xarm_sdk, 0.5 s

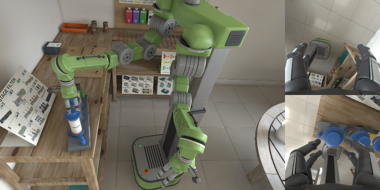R 610 97 264, 5 -1 -100, 20 -98 2, 60, tips 18 -38 147, 18 38 147, -18 37 147, -18 -38 147. L 180 511 221, 0 0 -100, 98 20 0, 126, tips 18 74 147, 18 -74 147, -18 -74 147, -18 74 147. Base. Camera 444 788 965, -21 -70 -68, -97 21 8
right.set_servo_cartesian([609.6, 96.9, 263.9, 179.1, -2.7, 11.6])
right.set_gripper_position(402)
right.move_thumb(18.4, -38.0, 146.5)
right.move_index(18.4, 37.7, 146.8)
right.move_middle(-18.4, 37.4, 147.0)
right.move_ring(-18.4, -37.9, 146.9)
left.set_servo_cartesian([180.1, 510.8, 221.3, -179.9, 0.2, 101.3])
left.set_gripper_position(850)
left.move_thumb(18.4, 74.0, 146.6)
left.move_index(18.4, -74.1, 146.5)
left.move_middle(-18.4, -74.1, 146.5)
left.move_ring(-18.4, 74.1, 146.5)
base.move(0.0, 0.0, 0.0)

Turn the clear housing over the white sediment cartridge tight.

right.set_servo_cartesian([581.5, 101.1, 297.7, 176.5, -3.7, 30.1])
right.set_gripper_position(407)
right.move_thumb(18.3, -38.3, 146.5)
right.move_index(18.4, 38.2, 146.8)
right.move_middle(-18.4, 37.8, 147.0)
right.move_ring(-18.4, -38.4, 146.9)
base.move(0.0, -0.2, 0.0)
